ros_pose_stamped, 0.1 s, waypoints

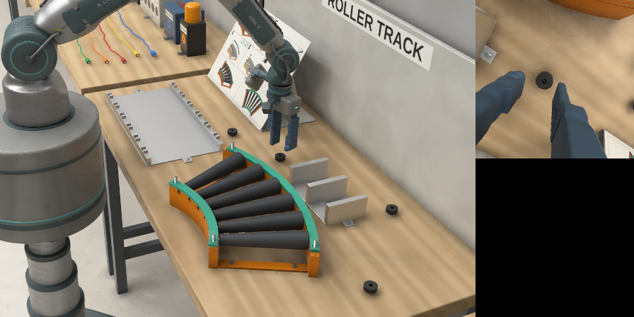R 580 -284 909, -1 0 -100, -7 100 0, 42. Base. Camera -552 -1433 1838, 56 64 -52, 77 -64 3
pose: {position: {x: 0.5803, y: -0.2840, z: 0.9089}, orientation: {x: 0.034, y: -0.999, z: 0.001, w: 0.004}}
gripper: {position: 0.0416}
base: {forward: 0.0000, left: 0.0000, turn_left: 0.000}

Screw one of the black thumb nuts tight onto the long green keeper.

pose: {position: {x: 0.5798, y: -0.2841, z: 0.8860}, orientation: {x: 0.038, y: -0.999, z: 0.003, w: 0.004}}
base: {forward: 0.0011, left: 0.0003, turn_left: 0.000}
